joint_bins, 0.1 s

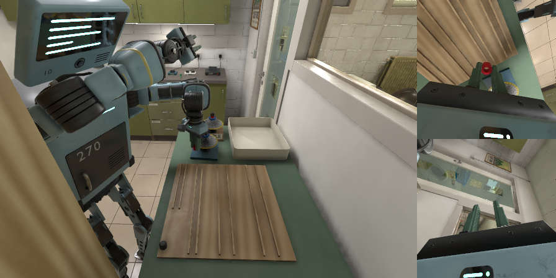R joints 130 -12 -82 73 108 -8 67, 322 356 579, 3 100 2, -54 0 84, 29. L joints 96 51 -76 120 -87 100 -42, 382 221 188, 0 -1 -100, -93 36 -1, 21. Torso joints 507. Base. Camera 715 -392 688, -34 76 -55, 91 41 1

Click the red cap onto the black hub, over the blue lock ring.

128 128 128 128 128 128 128 68 126 146 131 133 128 128 115 29 128 128 128 128
